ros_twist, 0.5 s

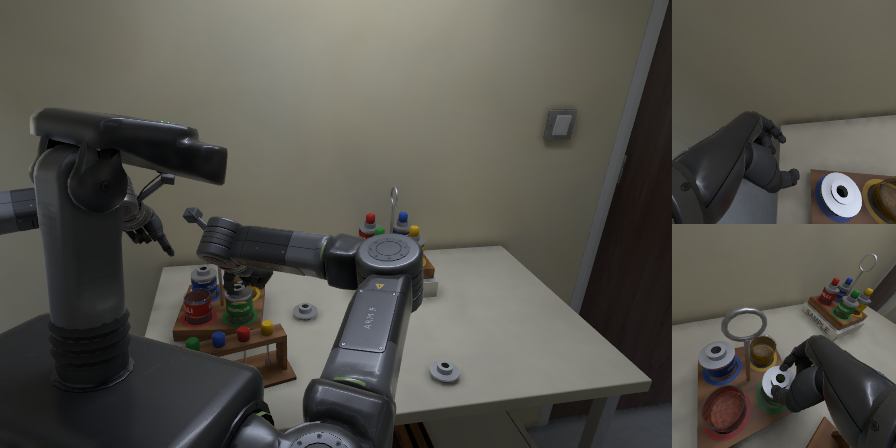R 542 144 108, 13 37 -92, 94 -33 1, 13, tips 16 28 124, 16 66 125, 7 45 62, -10 43 56, -22 42 51. L 585 351 146, 32 -28 -91, -66 -75 0, 29, tips 15 -16 124, 15 -77 126, 6 -43 74, -10 -40 66, -21 -40 59. Base. Camera -221 -315 649, 87 28 -41, 32 -95 3

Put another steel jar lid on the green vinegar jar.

right_twist: {linear: {x: 0.000, y: 0.000, z: -0.001}, angular: {x: 0.02, y: 0.00, z: 0.00}}
right_gripper: {position: 0.000}
right_thumb: {thumb_x: 0.000, thumb_y: 0.000, thumb_z: 0.000}
right_index: {index_x: 0.000, index_y: 0.000, index_z: 0.000}
right_middle: {middle_x: 0.000, middle_y: 0.000, middle_z: 0.000}
right_ring: {ring_x: 0.000, ring_y: 0.000, ring_z: 0.000}
right_little: {little_x: 0.000, little_y: 0.000, little_z: 0.000}
left_twist: {linear: {x: 0.000, y: 0.000, z: 0.000}, angular: {x: 0.00, y: 0.00, z: 0.00}}
left_gripper: {position: 0.029}
left_thumb: {thumb_x: 0.000, thumb_y: 0.000, thumb_z: 0.000}
left_index: {index_x: 0.000, index_y: 0.000, index_z: 0.000}
left_middle: {middle_x: 0.000, middle_y: 0.000, middle_z: 0.000}
left_ring: {ring_x: 0.000, ring_y: 0.000, ring_z: 0.000}
left_little: {little_x: 0.000, little_y: 0.000, little_z: 0.000}
cmd_vel: {linear: {x: 0.000, y: 0.000}, angular: {z: 0.000}}
